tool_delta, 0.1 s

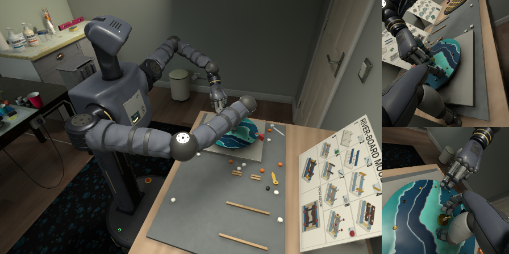R 161 671 791, 0 100 0, -13 0 99, 38, tips 15 20 124, 24 73 125, 6 73 125, -10 40 66, -21 40 59. L 101 678 940, 3 99 -10, -21 10 97, 96, tips 15 12 123, 24 -106 124, 6 -105 125, -10 -40 66, -21 -39 60. Base. Camera 742, -3 64 77, 100 5 0

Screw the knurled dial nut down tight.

R499501501500500478501t500500500i500500500m500500500r500500499l500500500 L500503505498501500500t500499501i500500500m500506502r500500500l500500500 B500500500
